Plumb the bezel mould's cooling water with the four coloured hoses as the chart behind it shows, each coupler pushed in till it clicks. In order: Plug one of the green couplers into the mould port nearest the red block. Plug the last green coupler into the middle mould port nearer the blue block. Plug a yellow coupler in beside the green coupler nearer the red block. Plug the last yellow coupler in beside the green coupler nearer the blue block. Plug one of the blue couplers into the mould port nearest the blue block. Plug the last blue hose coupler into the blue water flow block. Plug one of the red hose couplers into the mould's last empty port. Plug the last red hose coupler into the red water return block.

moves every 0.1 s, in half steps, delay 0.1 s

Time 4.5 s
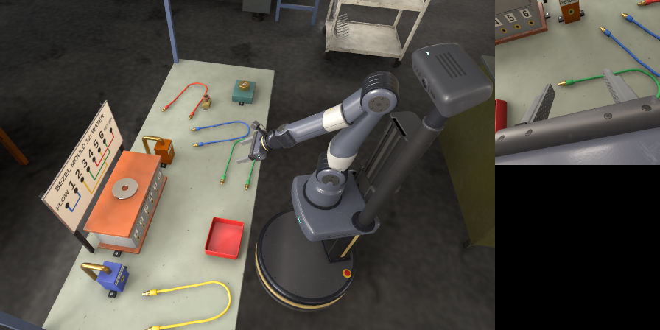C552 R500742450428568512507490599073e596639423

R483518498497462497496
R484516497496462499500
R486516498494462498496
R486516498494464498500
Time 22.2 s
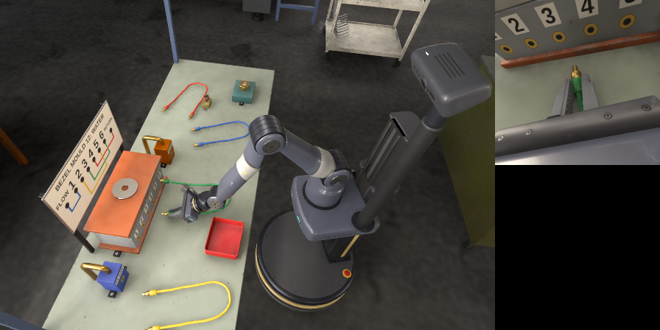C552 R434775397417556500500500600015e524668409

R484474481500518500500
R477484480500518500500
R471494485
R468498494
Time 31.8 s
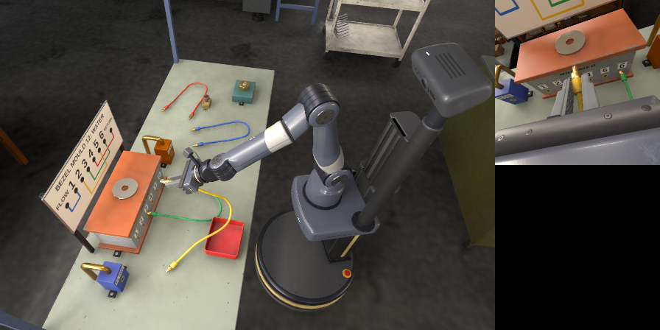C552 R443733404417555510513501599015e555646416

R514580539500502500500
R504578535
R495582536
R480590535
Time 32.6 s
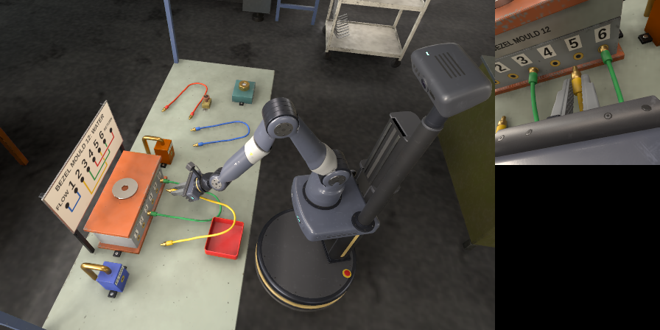C552 R435767417417555511513501599015e528663418

R467526514
R482508506
R496500502
hold
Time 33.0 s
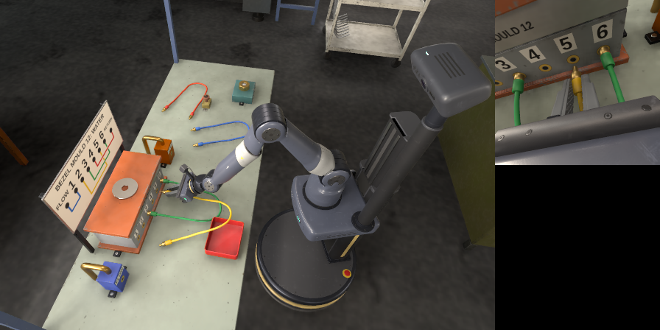C552 R430771418417555511513501599015e523667419

hold
R495498503
R486496504
R483496504
R485498503
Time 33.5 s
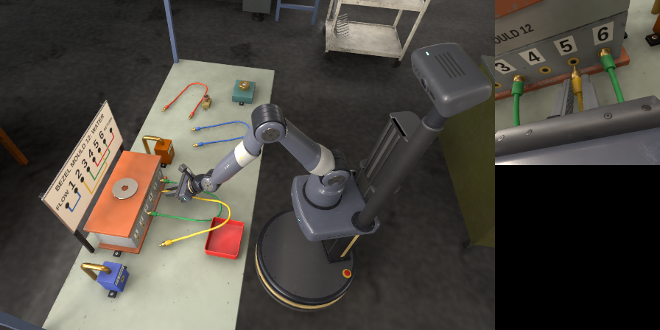C552 R428771419417555511513501599015e523667419

R485498503
R487498502
hold
hold
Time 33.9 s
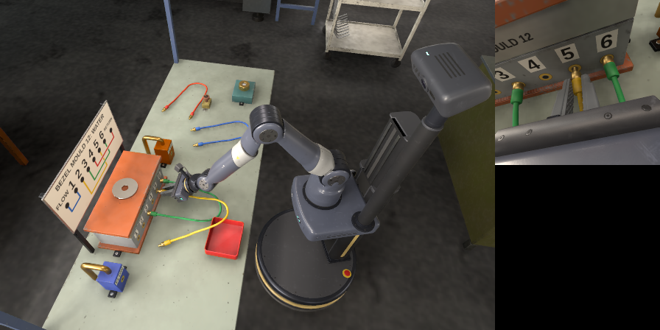C552 R425771419418556511513501599015e522668419

R483496504
R472496505
R465498507
R459498507
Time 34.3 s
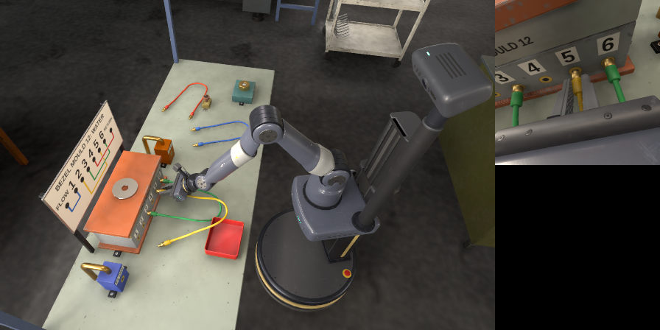C552 R424771419418557511513501599015e521669419

R459498507
hold
hold
hold
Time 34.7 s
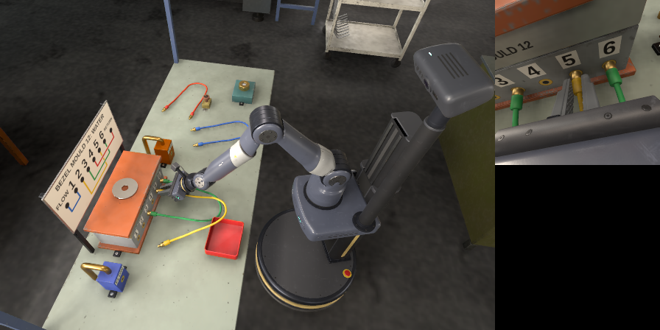C552 R423771419419557510513501599015e520670420

R486498504
R502498501
R504498501
hold
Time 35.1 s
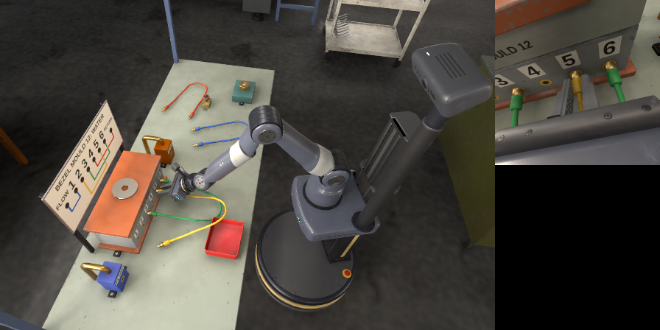C552 R423771419418556510513501599015e521669420

hold
hold
hold
R504498501
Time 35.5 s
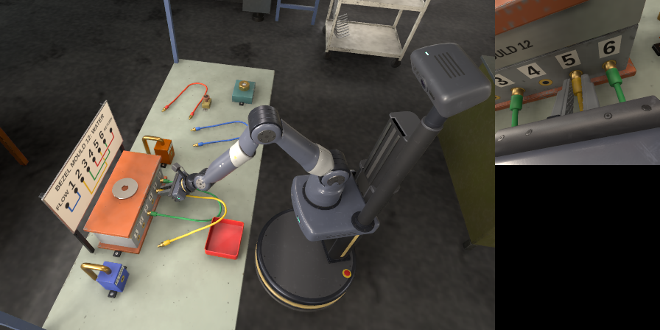C552 R423771419417555510513501599015e521669420

hold
hold
R506498500500500500517
hold
hold
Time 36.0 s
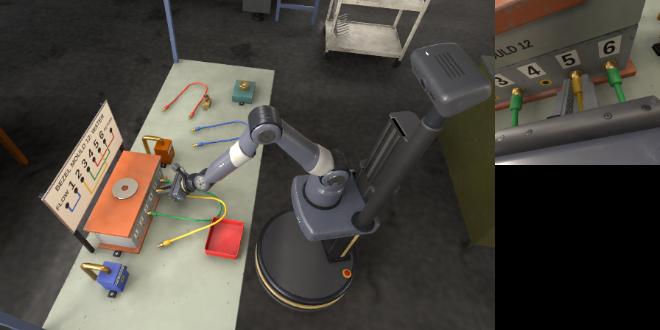C552 R423771419417555511513501599028e521669419

R502498501
R510488501
R523470498
R536452486500498500504
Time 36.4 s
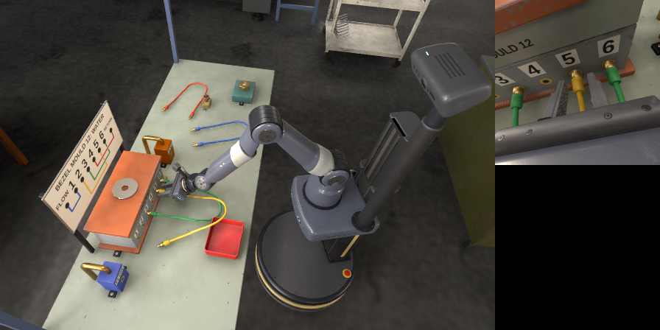C552 R424769419417555511513501599032e523667419

R547438470499494502500
R546442447499488502508
R537454424498480499500
R524472405498476496504
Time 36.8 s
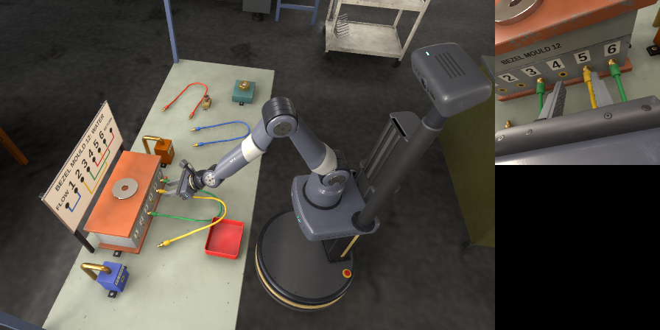C552 R433757410417555505506501600041e534657417

R515490397498474496500
R509508394501474496500
R507526397502474494500
R506538405501476493500
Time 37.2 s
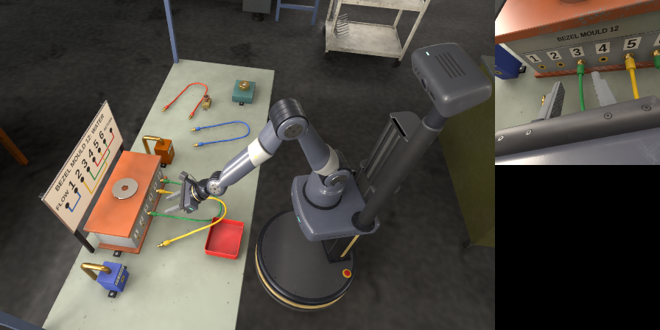C552 R437758386420558488485501599045e535658410

R507548419500482494500
R506546439501488496500
R504536459503492497500
R504522477501494498500
